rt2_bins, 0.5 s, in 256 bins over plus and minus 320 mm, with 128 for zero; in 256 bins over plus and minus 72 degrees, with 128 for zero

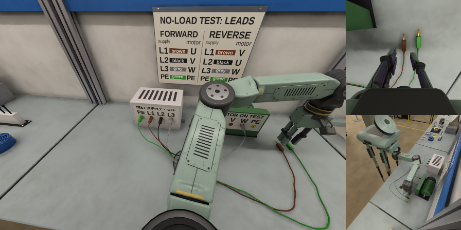R 624 -428 73, -1 0 -100, -2 -100 0, 34. Base. Head 7 40. Camera 241 10 477, 76 9 -64, 12 -99 0

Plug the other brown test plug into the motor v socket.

0 129 128 120 128 128 129 195 128 128 128 128 128
